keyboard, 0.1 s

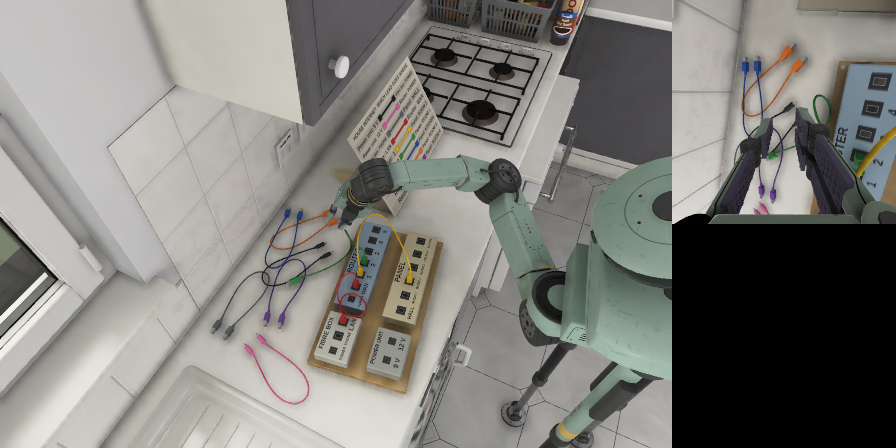R -56 1040 832, -40 88 26, 87 45 -19, 26. Base. Camera 1197, -5 79 61, 100 6 0

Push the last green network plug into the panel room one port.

> a11 f4 s8 k3 e3 l1
